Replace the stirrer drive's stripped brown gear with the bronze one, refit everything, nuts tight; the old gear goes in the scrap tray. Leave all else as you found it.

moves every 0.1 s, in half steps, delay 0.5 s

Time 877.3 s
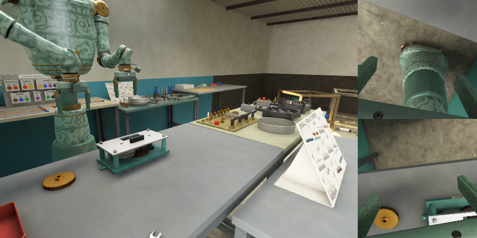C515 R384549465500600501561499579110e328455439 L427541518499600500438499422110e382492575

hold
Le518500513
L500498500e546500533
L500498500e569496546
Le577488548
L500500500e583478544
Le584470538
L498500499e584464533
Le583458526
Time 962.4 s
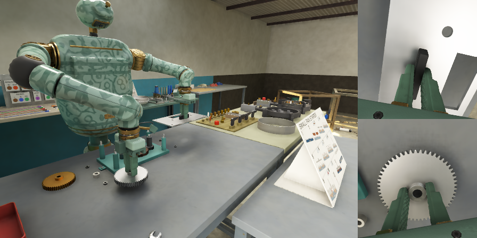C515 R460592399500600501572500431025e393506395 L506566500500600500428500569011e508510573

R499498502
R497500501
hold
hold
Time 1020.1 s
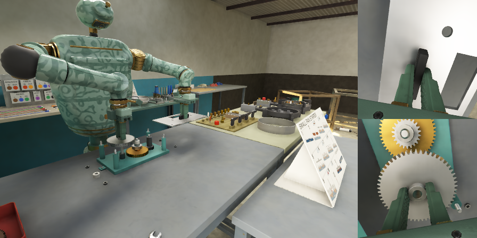C515 R440572442500600500572500431025e390498392 L506566501500600500428500569011e508511573

R499504502
R497502501
hold
hold
R499494502
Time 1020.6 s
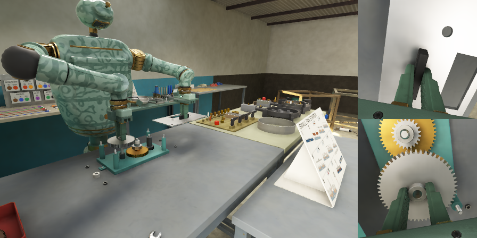C515 R440574442500600500572500431025e390499393 L506566501500600500428500569011e508511573

R499506502
R499518502
R497528501
R497530501
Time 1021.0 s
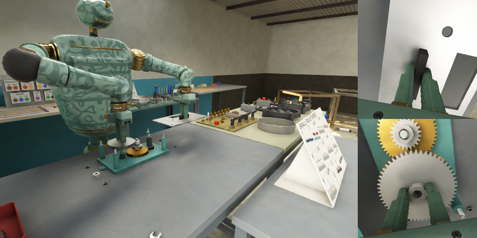C515 R440575442500600500572500431025e390500393 L506566501500600500428500569011e508511573

R497526501
R499516502
R497504501
R497498501
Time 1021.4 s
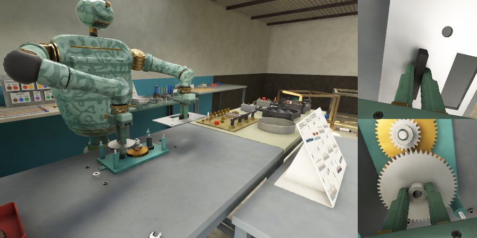C515 R440580442500600500572500431025e391502393 L506566501500600500428500569011e508511573

hold
hold
R497492501
hold
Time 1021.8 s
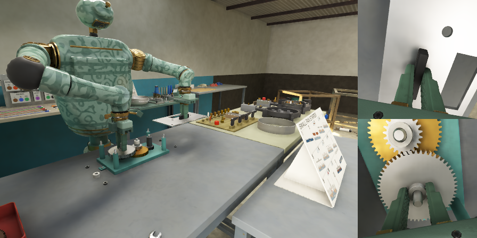C515 R440585442500600500572500431025e391505394 L506566501500600500428500569011e508511573

hold
hold
R499498502500500500515
hold
hold
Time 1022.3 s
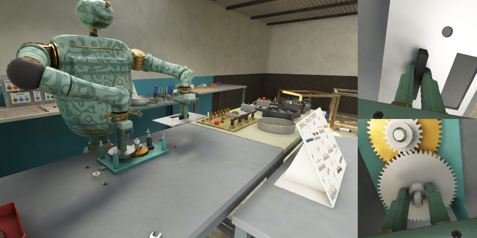C515 R440585442500600500572500431025e391505394 L506566501500600500428500569011e508511573

R498500499
R498496499
R498486499
R497470501
R497456501
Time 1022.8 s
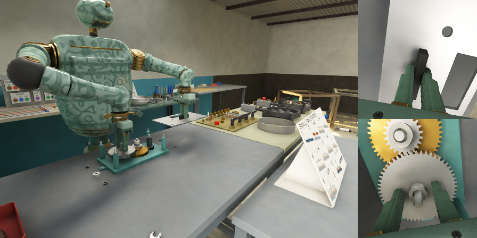C515 R440585442500600500572500431040e391505394 L506566501500600500428500569011e508511574

R495446496
R488448479
R477456456
R459470423
R447492402
